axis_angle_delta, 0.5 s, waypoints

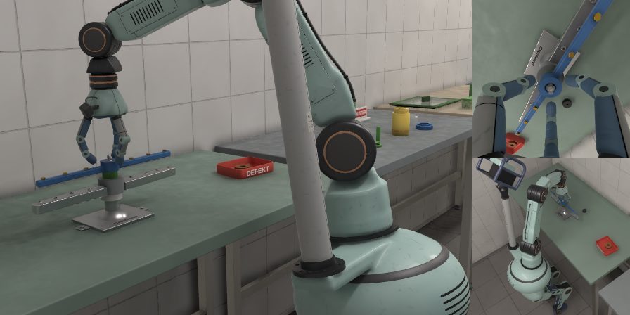R 408 247 145, 1 0 -100, 100 0 1, 53, tips 0 -36 147, 30 16 147, -29 17 146. Base. Camera -616 960 415, 65 -72 -22, -74 -67 -2

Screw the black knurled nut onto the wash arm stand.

position: 4.9 -3.8 3.1; rotation: -0.02 -0.01 1.00 19.6; gripper: 5.8; thumb: 0.0 -0.2 0.0; index: 0.2 0.2 0.0; middle: -0.4 0.1 0.0
base: 0.0 0.0 0.0
